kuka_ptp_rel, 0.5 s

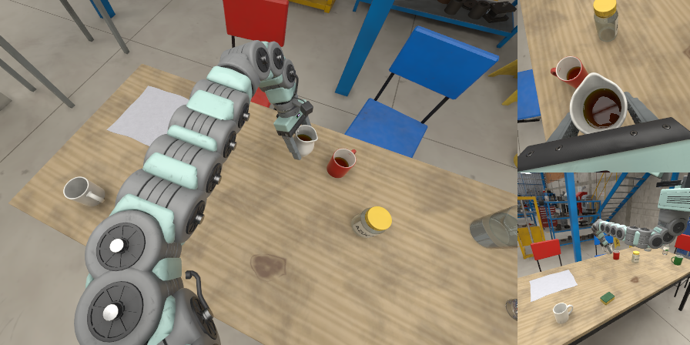R joints -69 32 29 -1 -33 -32 -76, 676 112 910, -3 -50 -87, -100 5 0, 75. Torso joints 230. Base. Camera 272 32 1536, 36 22 -91, 53 -85 0

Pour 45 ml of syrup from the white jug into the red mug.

PTP_REL {A1 1.66, A2 -0.04, A3 -0.95, A4 0.01, A5 0.15, A6 0.02, A7 -0.29}
GRIP(64.8)
SET_base({forward -0.7, left -0.3, turn_left 0.02})
